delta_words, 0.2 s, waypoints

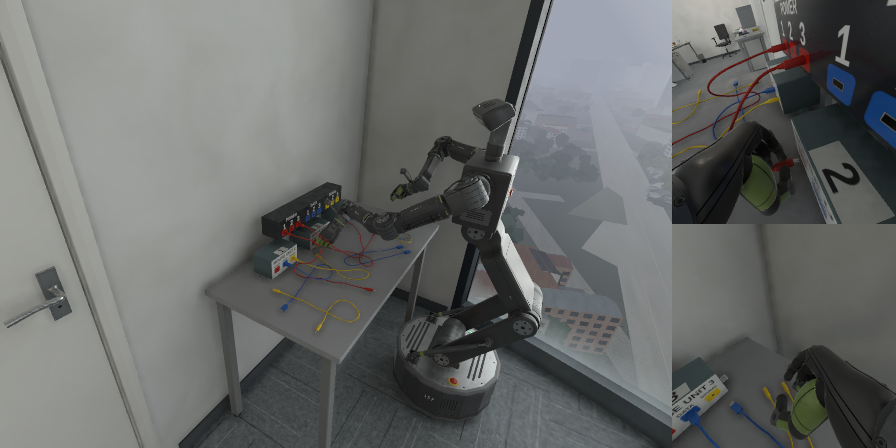R 325 713 1696, -63 77 11, 18 0 98, 11, tips 17 29 106, 18 65 108, 7 44 74, -10 40 66, -22 39 60. L -38 837 1386, -36 91 19, 46 0 89, 1, tips 18 -34 106, 19 -56 108, 6 -45 64, -10 -42 57, -22 -42 52. Base. Camera 1609, 2 46 89, 100 -5 0

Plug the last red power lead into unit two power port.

R right 0 cw 1 close 1t500500500i500500500m500500500r500500500l500500499 L left 10 up 2 away 4 tipaway 0 close 1t501495498i501505498m500500500r500500500l501501500 B500500500
